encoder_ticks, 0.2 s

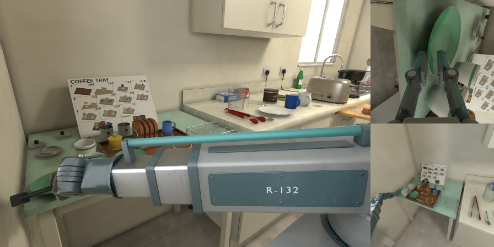R joints -45 82 54 54 -46 -42 -30, 631 429 25, 82 14 -56, 55 10 83, 14. Torso joints 616. Base. Camera 20 427 398, 77 -55 -33, -58 -82 1
1534,2977,54,54,1520,1575,1705,14,616,0,0,2048

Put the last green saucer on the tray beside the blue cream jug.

1534,2977,53,53,1520,1575,1705,0,616,0,0,2048
